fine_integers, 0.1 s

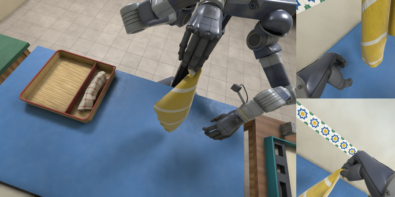R 535 -105 531, 50 1 -87, 87 1 50, 0, tips 17 37 125, 21 51 126, 5 46 125, -13 47 122, -27 49 109. L 536 90 208, -11 -23 -97, -91 42 0, 44, tips 15 -17 124, 21 -76 126, 4 -76 125, -12 -77 122, -27 -79 109. Base. Camera 815 -169 817, -45 -7 -89, -32 94 9
53526,-10548,53135,19188,19394,5227,0,1686,3704,12546,2060,5064,12572,454,4569,12490,-1251,4691,12189,-2715,4876,10941,53569,8977,20818,15781,-24551,2021,4437,1475,-1675,12426,2092,-7604,12576,371,-7620,12529,-1245,-7658,12178,-2749,-7895,10898,0,0,0

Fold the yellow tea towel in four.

53516,-10536,53149,19190,19395,5228,0,1704,5621,11861,1974,3968,12179,431,4317,12341,-1250,4736,12153,-2709,4913,10938,53564,8980,20818,15773,-24580,1999,4442,1479,-1645,12431,2097,-7615,12575,374,-7627,12525,-1245,-7588,12197,-2787,-7876,10892,3,-24,0
